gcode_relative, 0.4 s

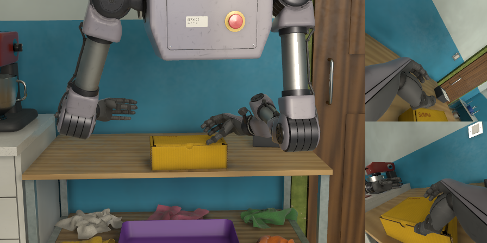R 416 -90 931, 22 82 -53, 94 -4 34, 69, tips 14 5 125, 24 89 125, 5 90 126, -15 89 122, -36 86 110. L 555 144 1010, -5 -100 -8, -100 5 0, 43, tips 15 -18 125, 23 -76 125, 5 -76 125, -13 -76 122, -34 -77 110. Base. Camera -1349 264 1309, 97 -15 -18, -15 -99 -1

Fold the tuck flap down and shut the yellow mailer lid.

T1 G91 G1 X-0.2 Y-0.2 Z10.5 A-0.6 B4.3 C-0.4 S70.2
T1 M100 (little) -0.7 1.2 0.0
T2 G91 G1 X0.0 Y0.0 Z0.0 A0.0 B0.0 C0.0 S43.9
